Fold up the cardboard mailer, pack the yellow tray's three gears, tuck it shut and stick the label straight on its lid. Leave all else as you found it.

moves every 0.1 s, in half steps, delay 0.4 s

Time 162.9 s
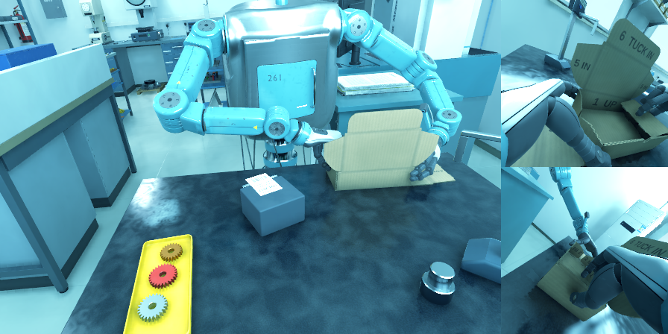C529 R550608436537593500593463502023t515519624i516571625m506544567e439563443 L595612436409541495495500600096t514522617i521382617m504385620e643567529

Rt500501499i500501500m500500502
R502504501501500503500t500504499i500498500 Lt502497502m500502501
R502506501500500513500t500507499i500495500
R502510501500500522500t501507499i501494499
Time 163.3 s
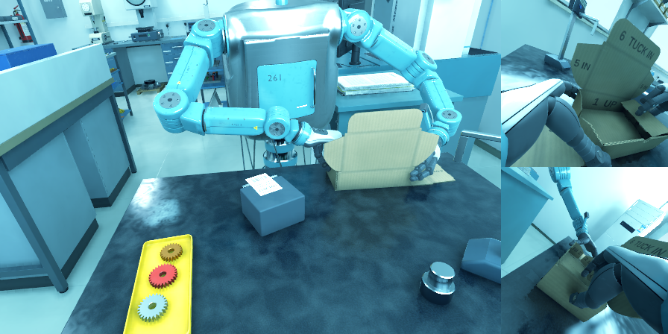C529 R550608436538593500593462501026t515517625i516573625m506544570e440564443 L595612436409541495495500600096t514522617i521382617m504385620e643567529

R502512501499502526500t501507499i500494499m500500499
R502512501499502526500t501507499
R502512501500500527500 Lt501496501
R500512500501500525500t501507499i501496499m500500499
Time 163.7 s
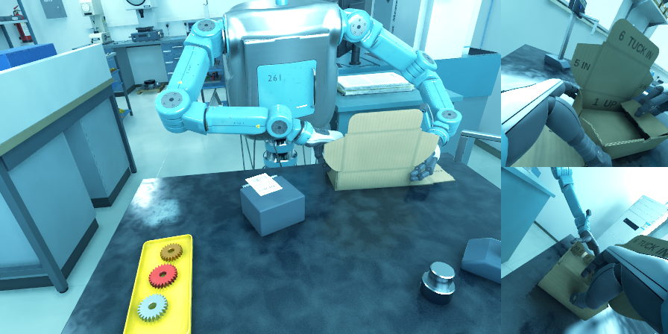C529 R550609436532595501595468501023t514519624i515571625m506544571e441563442 L595612436409541495495500600096t515523617i521382617m504385621e643567529

R500508500499500515500t501507499i501495499 Lt501497501
Rt501508499i501494499m500500499
Rt500508499i500494499m500500499
Rt500509498i500494499m500500498 Lt500497502
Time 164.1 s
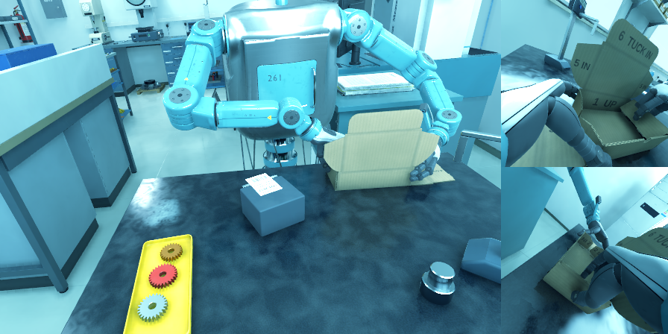C529 R550611436515599500599485501018t515523624i515567624m506544571e447561439 L595612437409541495495500600096t515523617i521382617m504385621e643567529

Rt501511498i501493499
Rt501513497i501492498
R502502501500500504500t501514497i501492498m500500499
R502504501500500513500t501515497i501492498
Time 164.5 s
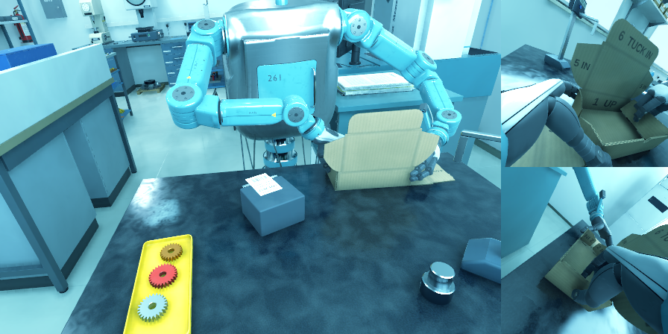C529 R550612436509600500600491501013t515525623i516563624m507544569e450559438 L595612436409541495495500600096t515522617i521382617m504385621e643567529

R502506501500500522500t501516496i501490497m500500499
R504506502500500527500t502517496i502489497 Lt502496501
R502508501500500527500t502517495i502487496m500501499
R500508500500500527500t502518495i502487496m500501499 Lt501497501
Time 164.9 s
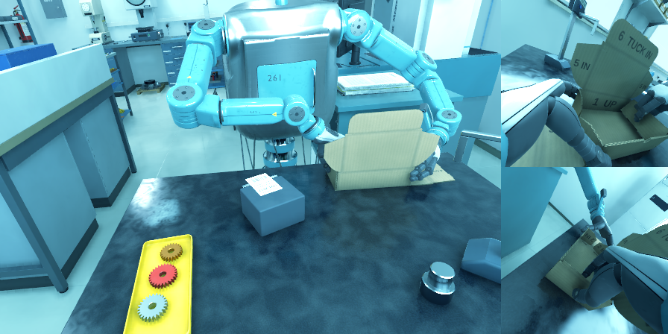C529 R549612436506600500600494501009t515527623i516561624m507544567e450559438 L595612436409541495495500600096t514524617i521382617m504385621e643567529

R499510502499500529500t502520494i502486495m500501499 Lt501497501
R499510502499500529500t502520494i502485495m500500499 Lt500497502
R499510502499500524500t502521493i502484494m500500499
R499508502500500513500t502522492i502483493m500500499
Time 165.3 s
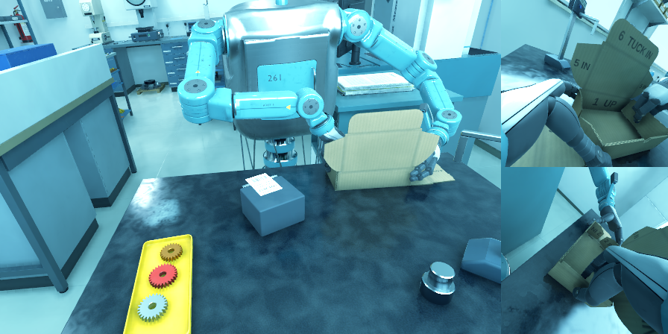C529 R549612436490599500599510500007t515529623i517559624m507544567e458555436 L595612437409541495495500600096t515523617i521382617m504385621e643567529

R497506501t503523492i503482493m500500499
Rt503524491m500500499
Rt503524491i503481492m500500499 Lt501496501
hold
